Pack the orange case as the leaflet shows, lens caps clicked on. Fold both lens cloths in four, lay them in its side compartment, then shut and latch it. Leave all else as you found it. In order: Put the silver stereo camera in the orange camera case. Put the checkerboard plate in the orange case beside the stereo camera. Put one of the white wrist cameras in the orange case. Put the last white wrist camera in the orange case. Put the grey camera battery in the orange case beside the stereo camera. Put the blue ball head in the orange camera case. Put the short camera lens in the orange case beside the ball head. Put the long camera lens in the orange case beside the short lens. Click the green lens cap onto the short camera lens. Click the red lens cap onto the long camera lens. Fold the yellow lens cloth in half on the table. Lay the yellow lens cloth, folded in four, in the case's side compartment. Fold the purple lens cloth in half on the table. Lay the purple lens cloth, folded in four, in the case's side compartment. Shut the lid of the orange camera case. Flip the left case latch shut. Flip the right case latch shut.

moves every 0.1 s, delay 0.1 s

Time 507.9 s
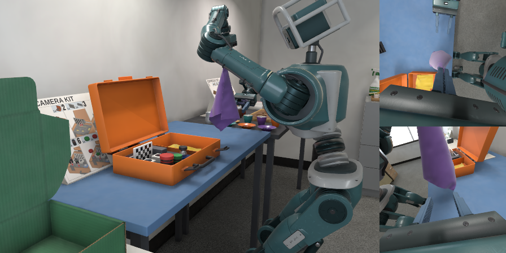C512 R560560652455541421413500550050e658528684 L540506619516597520578501437002e520488542

L500500501496517504500e511493509
L500500501497517504500e512489505
L500500500498517504500
L500500500498517505500e511491505
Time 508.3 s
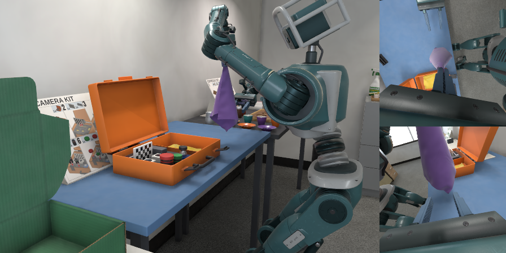C512 R560560652455541421413500550050e658528684 L540506619514598510558500419002e525486546

L500500501498517505500e513488504
L501499501498517505500e512489503
L500500501498517504500
L500500501499518504500e507496504
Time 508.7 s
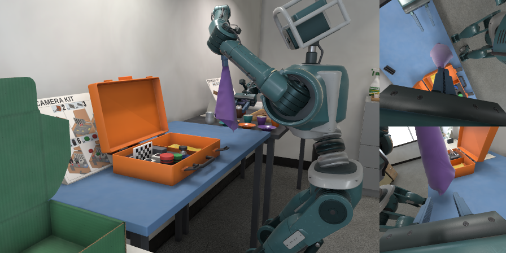C512 R560560652455541421413500550050e658528684 L540506619509600504535501406002e530481548

L500500501499518505500e509493501
L500500501500517506500
L500500501500517505500e504496500
L500500500500517505500
